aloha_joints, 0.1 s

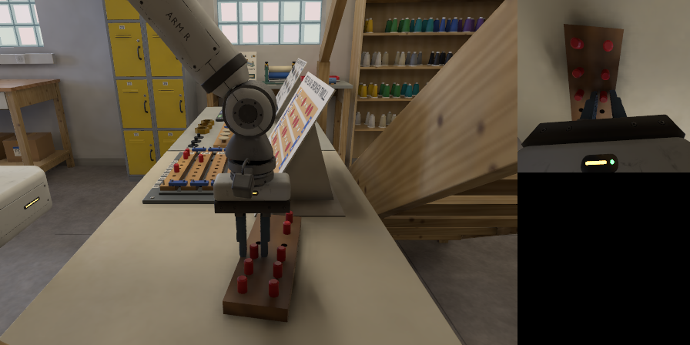R joints 3 42 99 0 38 87, 617 -28 38, 1 0 -100, -100 0 -1, 21. Torso joints 536. Camera 636 -512 348, -2 94 -35, 100 2 -1
[0.051, 0.735, 1.733, 0.006, 0.668, 1.517, 0.19, 0.536]

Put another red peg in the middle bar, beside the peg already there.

[0.051, 0.735, 1.733, 0.006, 0.668, 1.517, 0.00, 0.536]
